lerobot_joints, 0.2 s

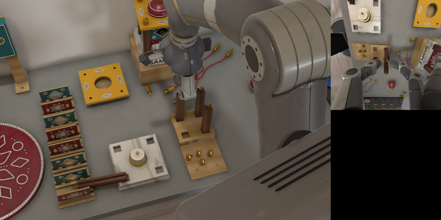R joints -1 14 -10 115 -13 58 -12, 528 -64 1000, 3 -1 -100, 97 -23 3, 23, tips 0 -24 175, 30 125 157, 0 22 178, -30 125 157. Torso joints 740. Base. Camera -81 334 1931, 50 -29 -82, -49 -87 1
{"j1.pos": -1.5, "j2.pos": 14.2, "j3.pos": -10.1, "j4.pos": 114.6, "j5.pos": -12.8, "j6.pos": 58.2, "j7.pos": -12.2, "grip.pos": 15, "thumb_x.pos": 0.0, "thumb_y.pos": -24.0, "thumb_z.pos": 175.2, "index_x.pos": 30.3, "index_y.pos": 124.5, "index_z.pos": 156.9, "middle_x.pos": 0.0, "middle_y.pos": 22.3, "middle_z.pos": 177.9, "ring_x.pos": -30.3, "ring_y.pos": 125.1, "ring_z.pos": 156.5, "t1.pos": 739.5, "forward.pos": 0.0, "left.pos": 0.0, "turn_left.pos": 0.0}

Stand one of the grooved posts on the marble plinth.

{"j1.pos": -1.1, "j2.pos": 14.6, "j3.pos": -10.3, "j4.pos": 114.3, "j5.pos": -12.6, "j6.pos": 57.6, "j7.pos": -12.6, "grip.pos": 15, "thumb_x.pos": 0.0, "thumb_y.pos": -23.4, "thumb_z.pos": 175.1, "index_x.pos": 30.3, "index_y.pos": 124.0, "index_z.pos": 157.4, "middle_x.pos": 0.0, "middle_y.pos": 22.4, "middle_z.pos": 177.8, "ring_x.pos": -30.3, "ring_y.pos": 124.9, "ring_z.pos": 156.7, "t1.pos": 739.5, "forward.pos": 0.1, "left.pos": 0.0, "turn_left.pos": 0.0}
